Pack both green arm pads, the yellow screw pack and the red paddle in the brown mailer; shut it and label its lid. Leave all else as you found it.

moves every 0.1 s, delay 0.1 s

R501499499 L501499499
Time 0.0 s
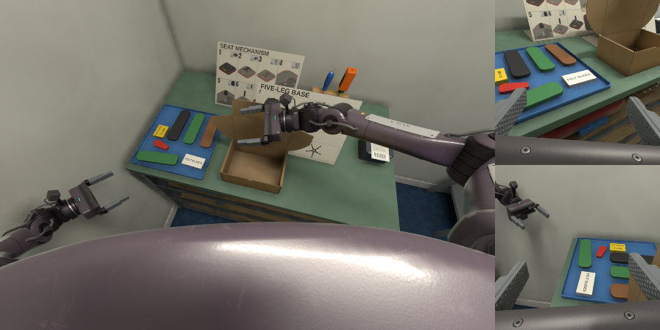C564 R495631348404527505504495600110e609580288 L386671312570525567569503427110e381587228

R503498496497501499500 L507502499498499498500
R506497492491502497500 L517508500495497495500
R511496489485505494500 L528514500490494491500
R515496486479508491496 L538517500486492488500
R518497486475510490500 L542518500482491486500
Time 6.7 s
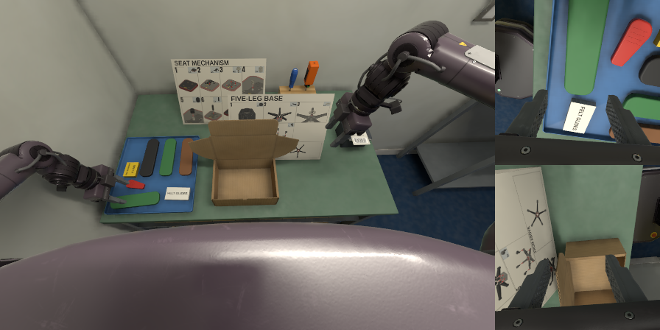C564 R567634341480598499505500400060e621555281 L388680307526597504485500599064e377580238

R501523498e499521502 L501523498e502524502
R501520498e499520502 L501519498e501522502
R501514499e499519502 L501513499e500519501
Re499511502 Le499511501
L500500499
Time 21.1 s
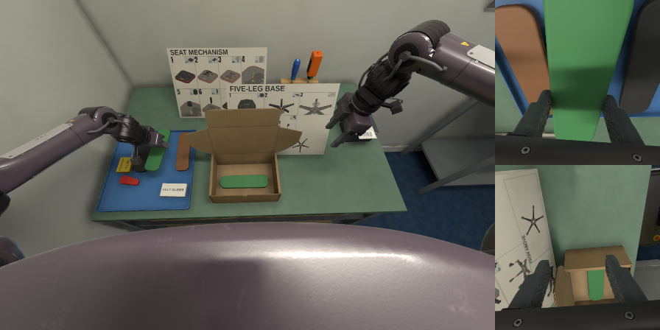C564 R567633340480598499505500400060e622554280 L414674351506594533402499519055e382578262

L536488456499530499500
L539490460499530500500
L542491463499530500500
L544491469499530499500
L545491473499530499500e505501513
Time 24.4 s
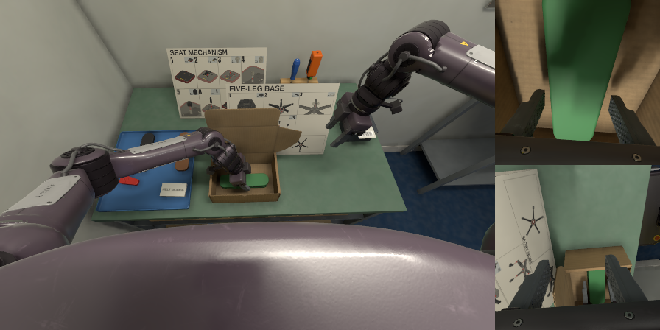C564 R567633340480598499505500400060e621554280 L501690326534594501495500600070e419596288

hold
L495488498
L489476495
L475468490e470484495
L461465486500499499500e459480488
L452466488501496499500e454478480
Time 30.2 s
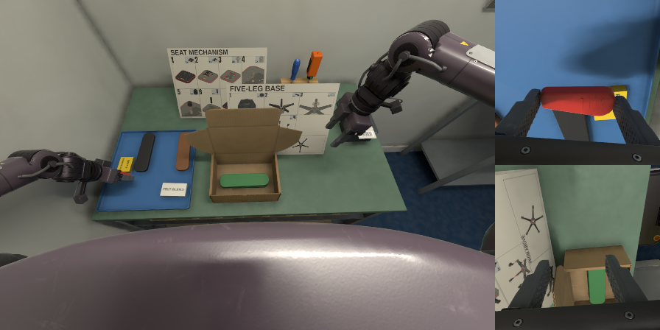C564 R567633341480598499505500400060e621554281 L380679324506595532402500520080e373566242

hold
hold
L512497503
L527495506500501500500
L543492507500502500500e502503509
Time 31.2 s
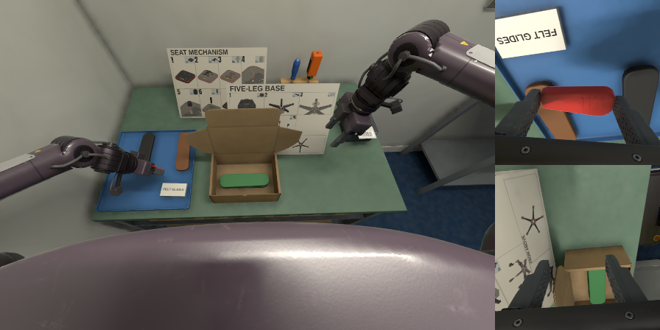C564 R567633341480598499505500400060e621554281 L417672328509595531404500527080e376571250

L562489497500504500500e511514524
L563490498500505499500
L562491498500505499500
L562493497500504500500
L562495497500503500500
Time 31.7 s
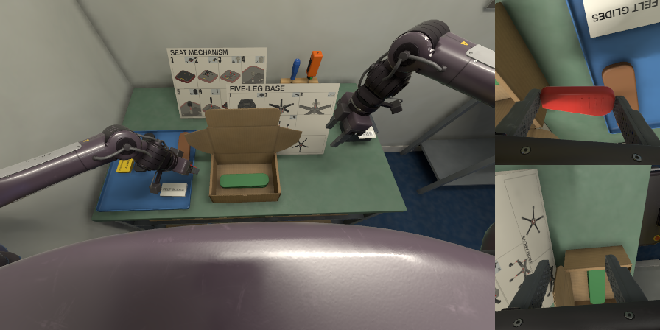C564 R567633341480598499505500400060e621554281 L452667328512595530406500535080e384581264

L563497497500503500500
L562501497e540522535
L561504496500501500500e545520533
L560509496e548521527
L558515497e550520522
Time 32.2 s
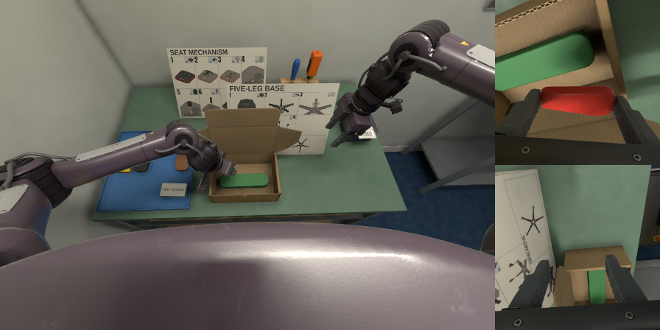C564 R567633340480598499505500400060e621554280 L486669327512595530407500538080e406593281

L553522496e548518516
L546526496e543516509
L533525496e532511504
L520520497
L508516499
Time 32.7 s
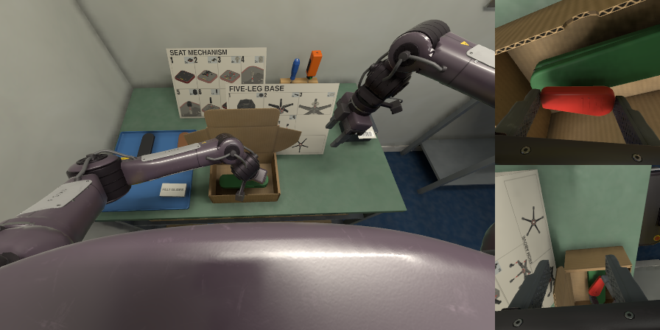C564 R567633340480598499505500400060e620554280 L507681327512595530407500538080e424600286

L501514499500500500514
L499508499
hold
hold
hold
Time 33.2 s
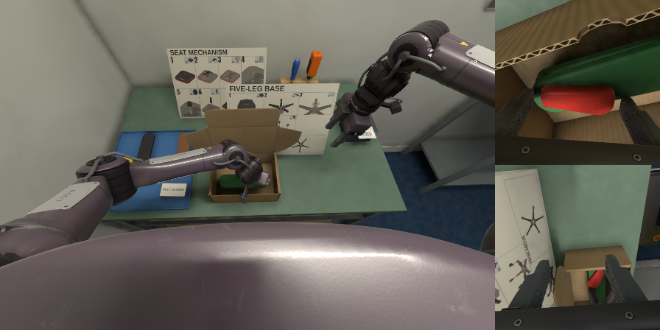C564 R567633340480598499505500400060e621554281 L509686327512595530407500538094e427602286

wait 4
L498500499
hold
hold
L499499499
hold
L498497499
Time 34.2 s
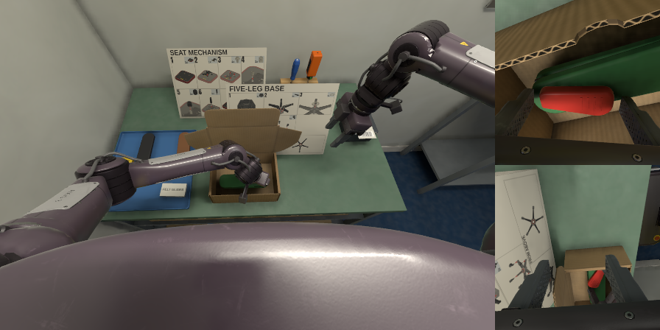C564 R567633340480598499505500400060e621554281 L509686327512595530407500538094e427602286

L496487498
L491476498
L475469501
L458466504e465484498
L447471506e458480494
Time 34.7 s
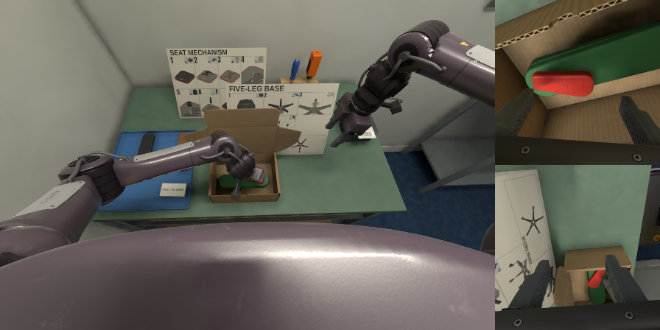C564 R566633340479598499505500400060e620554280 L501675327512595530407500538094e421600285

L441478506e456480487
L438486506500497501500e456480482
L438492507500495501500
L437497506500494500500
L436500506501494500493
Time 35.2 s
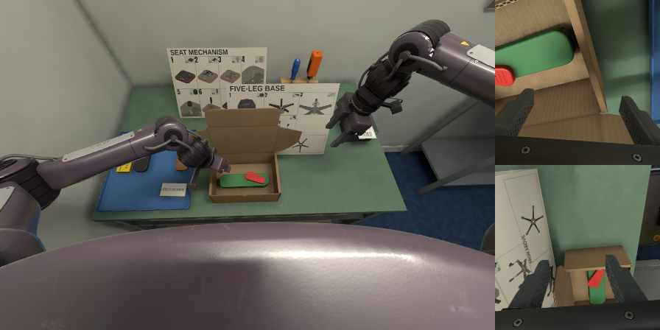C564 R567633340480598499505500400060e621554280 L465666330510595531405499532094e393587273

L436502506501493500500
L437504505501492500486
L437506505501492500500e480481476
L437507504501491500494e483481478
L438507505501491500500e487484481
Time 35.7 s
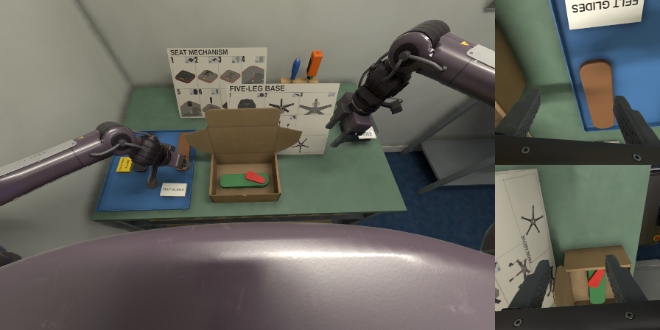C564 R567633341480598499505500400060e621554281 L430669333505594533401499517074e379576257

L438508504500492500494
L438508504501493500500
L438508504501493500495
L438509503501493499500
L438509503500494499500
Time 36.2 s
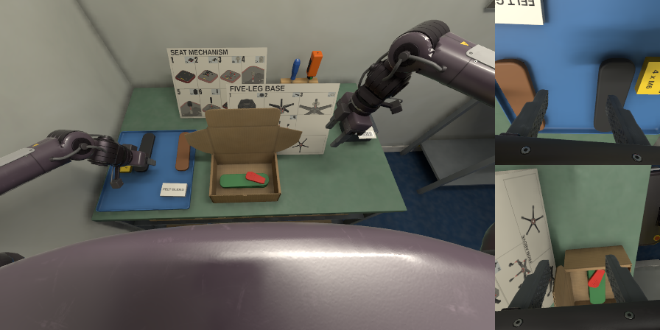C564 R567633341480598499505500400060e621554281 L395674336501594535400500503063e375570249

L441510504500495500500
L446510505
L458509503501498500500
L473506501
L488503499500500501500
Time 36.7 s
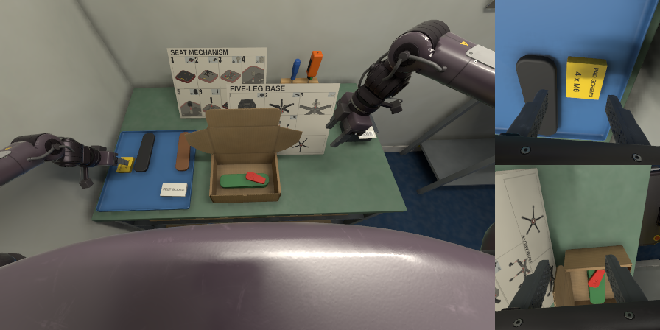C564 R567633341480598499505500400060e622554281 L370679337500594535400501498063e377572250

L497500499
hold
hold
hold
hold
L502499499
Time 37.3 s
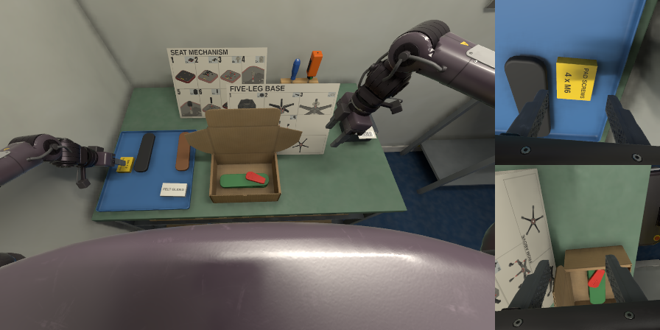C564 R567633341480598499505500400060e621554281 L368680337499594535400500498063e377573250

hold
hold
L501499499
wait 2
L501510503
L501522508
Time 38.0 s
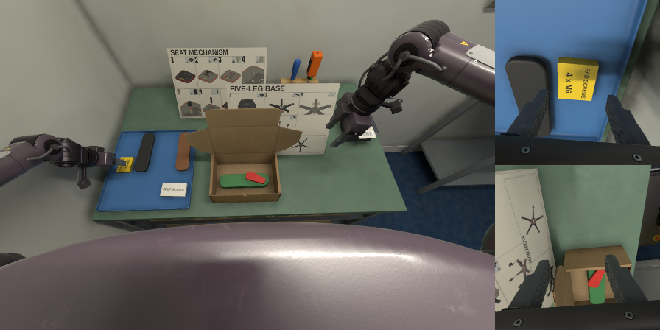C564 R567633341480598499505500400060e621554281 L369682338499594535400500498063e377574252

L501528510e514519522
L500526510
L501519508
L501513503
L500506500
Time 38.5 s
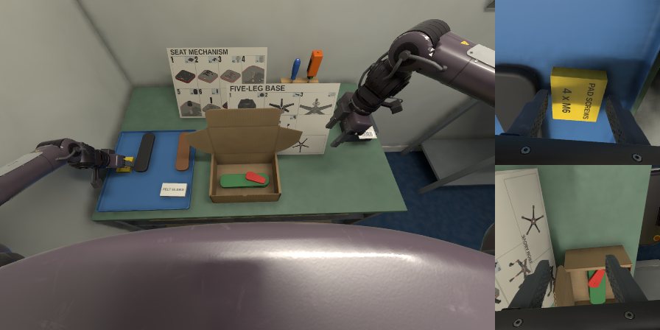C564 R567633340480598499505500400060e622554280 L369694343499594535400500498063e384582260

hold
hold
L501498499500500500489
hold
hold
L500499499
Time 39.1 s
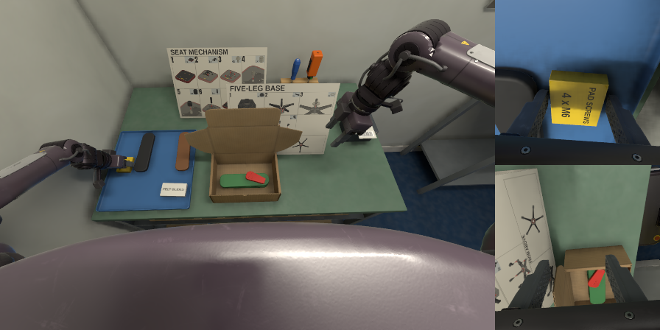C564 R567633341480598499505500400060e621554281 L369695343499594535400500498063e384583260

hold
hold
L501497499
L501490499
L501481499
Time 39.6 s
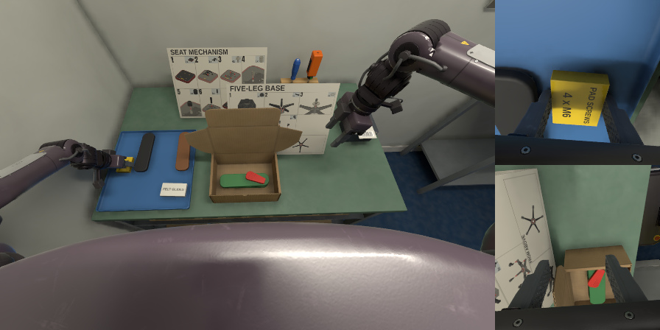C564 R567633341480598499505500400060e621554281 L369695343499594535400500498054e384583260

L502472497
L503467494
L503471495
L503480497
L502490498
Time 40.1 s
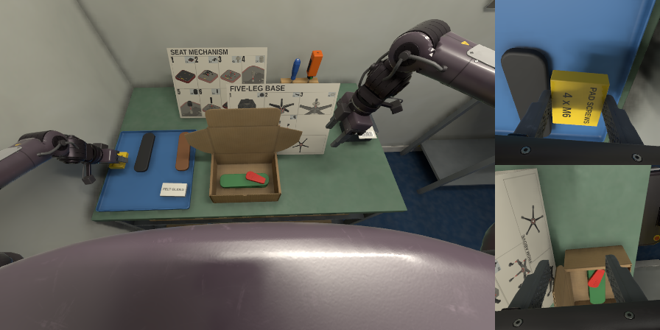C564 R567633341480598499505500400060e622554281 L370680342499594535400500498054e378574254

L501496499
hold
hold
L511493495500503500500
L524487490500508500500
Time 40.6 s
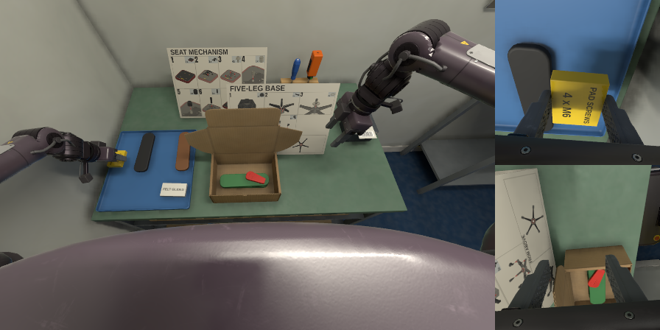C564 R567633340480598499505500400060e622554280 L370678341499594535400500499054e377573252

L538483485500516500500
L550481482500524500500
L557483482500528500500
L558486483500530500500
L558488484500531499500
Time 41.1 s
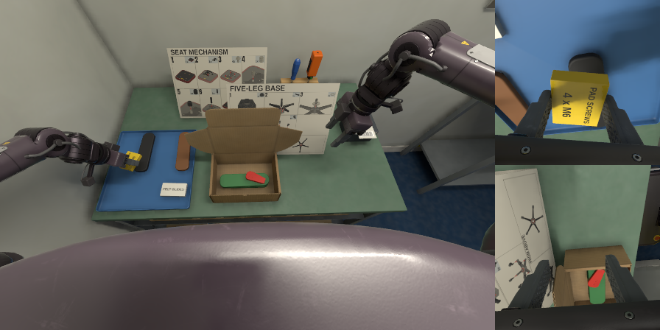C564 R567633341480598499505500400060e621554281 L395670334513594532407500538054e374567247

L557490485500531499500e502499509
L556492485500530500500
L556492486500530500500
L557494487500531500500
L559494489500530500500
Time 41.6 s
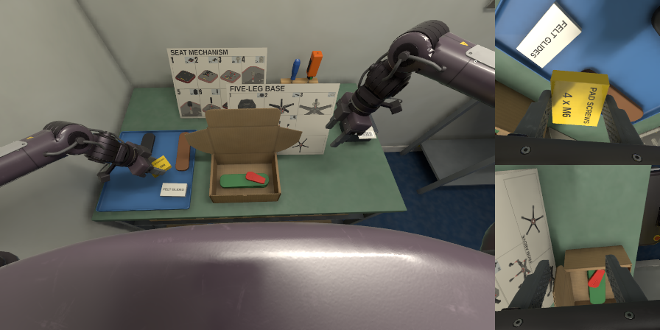C564 R567633341480598499505500400060e621554281 L427665327529594520444500583054e376570253

L560496489500529500500
L561497491500527500500
L562499492500522500500
L561501495500516500500e529516538
L560508497499509500500e533517536
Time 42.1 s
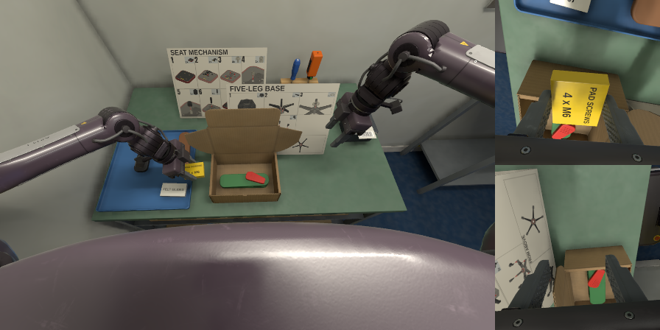C564 R567633341480598499505500400060e621554281 L460664322535594504491500600054e388579271

L556515499e535520531
L546528501e534522522
L533536505
L518533505
L506525503
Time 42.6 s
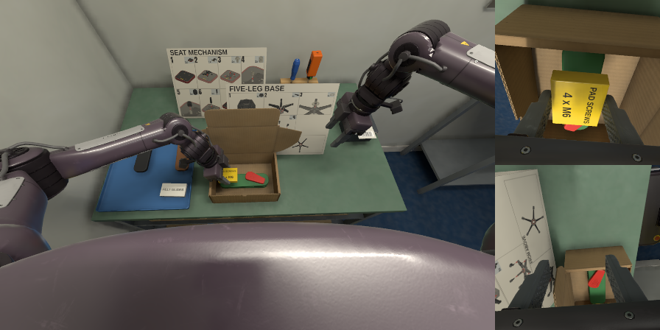C564 R567633340480598499505500400060e621554280 L484676324534594501496501600054e402588282

L500519501
L499515500501500499515
L499508499
hold
hold
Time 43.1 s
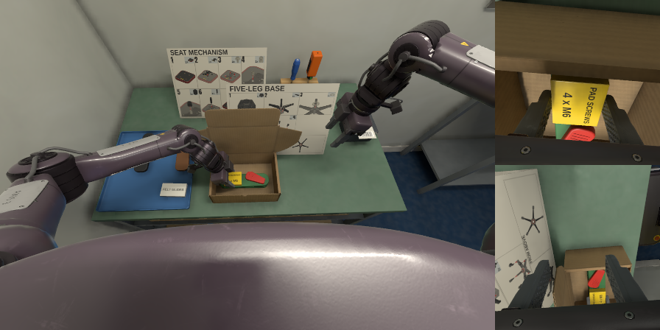C564 R567633340480598499505500400060e621554280 L486686325535594501496500600064e407592282

hold
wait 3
L498499499
hold
hold
hold
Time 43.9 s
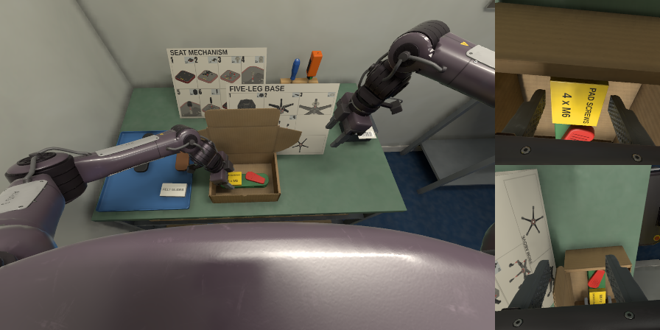C564 R567633340480598499505500400060e621554280 L486686325535594502496500600069e406592282

R499497499 L499497499
R499490499e498492503 L499491499e502491503
R499482499e498484503 L499482499e502482503
R499476498e498480503 L499476499e502478502
R499475498e498479503 L499475498e502478501
R499476498e498478503 L500477498e502479502
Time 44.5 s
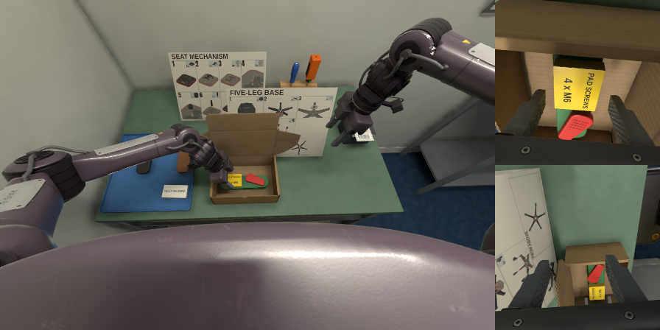C564 R567632340480598499505500400060e621553280 L486685325535594502496500600069e406590282

R499481499e498480503 L500481499e503481502
R499489499e498485504 L499489499e504486501
L499497499
hold
hold
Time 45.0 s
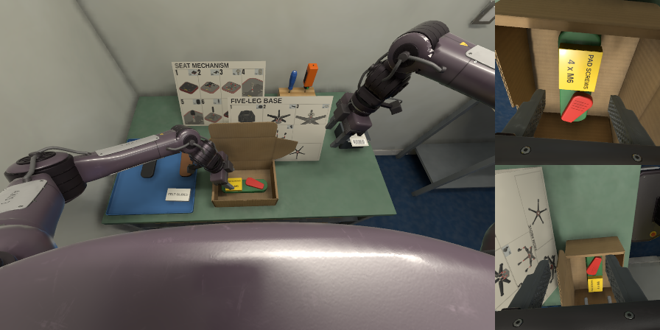C564 R567634340480598499505500400060e621554281 L486686325535594502496500600069e406592282

hold
hold
R494501502 L491492496
R488505506501501501496e493497511 L481485493500500500497
R483509508502502501500e491498515 L469478494500499499500
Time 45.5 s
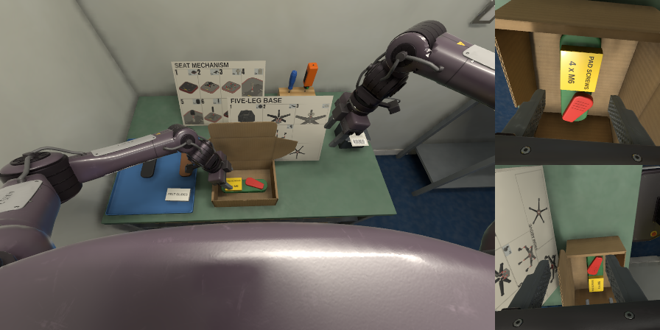C564 R564635342479598499504500400060e619554282 L482683324535594502496500600069e402590281

R479511510502502500488 L460472495500499497500
R476514510501502499500 L455470499500499494500
R474516511501502498480 L453471503500500493500
R474515510500501494500 L453471509500500492484
R475514506499500491496 L455471515500499490474
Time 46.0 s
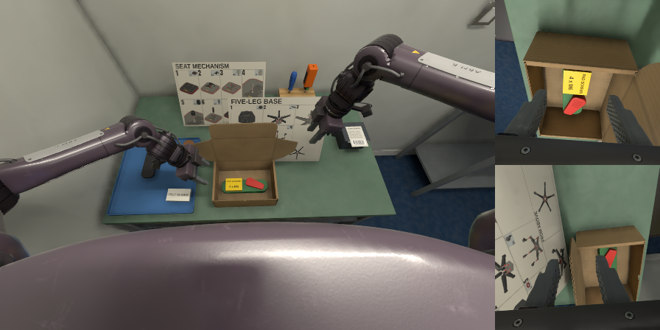C564 R553643348481598502501502400039e614557290 L461670324543590503494500600059e388581270

R477510504500499490500e468496528 L457472521501500488500
R481507502500498491500e469491525 L461473525501501487495
R486503500500498492500e473491519 L471477531500501485500
R491500499500499494500e478491515 L484481536500501484500
R497500499500499496500 L501492528500501488500
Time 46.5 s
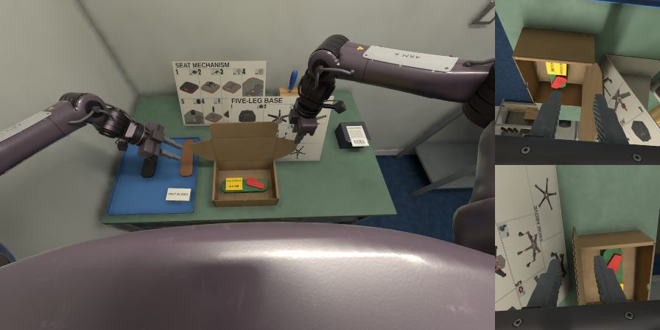C564 R543647349498600501504501400035e599554303 L441655338564577504495500600035e383573265

L513500515500500494500
L513503504
hold
hold
hold
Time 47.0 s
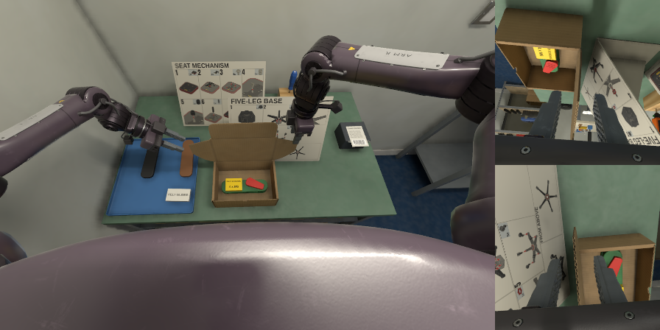C564 R542647349501600500505500400035e595553304 L443655344570571503495500600035e387576272

hold
hold
R501500500 L502499500
R501500500 L503499499
R501500499
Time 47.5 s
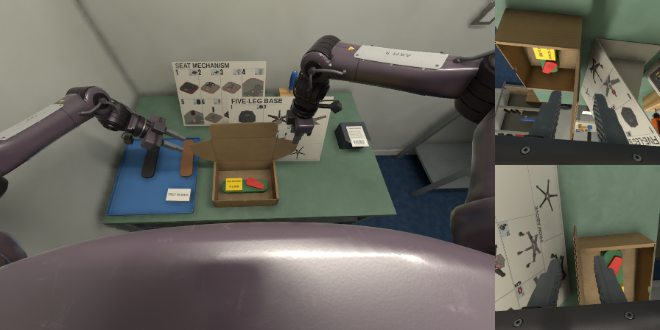C564 R542647349501600500505500400035e595553304 L443655345570571503495500600035e387576272

hold
hold
L501499499
R501504499 L504502499
R501512499e494501503 L510508499
R501518498500500500497e491501506 L514512498500500500497
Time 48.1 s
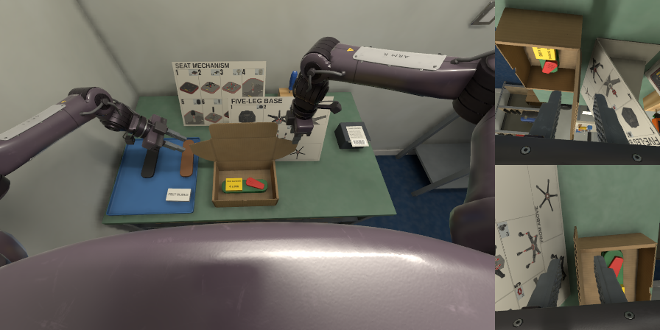C564 R542650349501600500505500400035e594553305 L445657345570571503495500600035e388577273

R500519499e491505505 L516513498
R500519499500500501500 L515513499501500500495
R501518498 L513513498
R501511498 L510507499500500500500
hold
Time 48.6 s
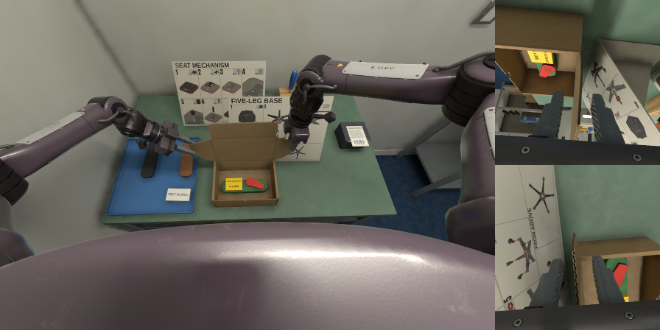C564 R542660349500600500505500400032e592557305 L452664345571571503495500600030e391581274

hold
R501499499500500500468 L500499498500500500470
R501499499
hold
hold
